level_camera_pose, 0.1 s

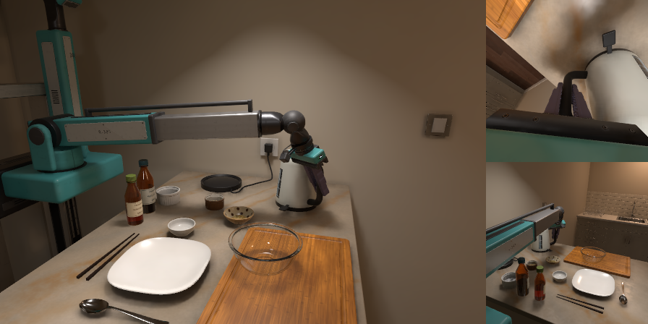R 268 391 997, 43 89 16, -47 7 88, 23. Camera 488, 0 28 96, 100 0 0
R567598499543589516453507588023

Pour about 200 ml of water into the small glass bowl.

R566593501546588510453514587000
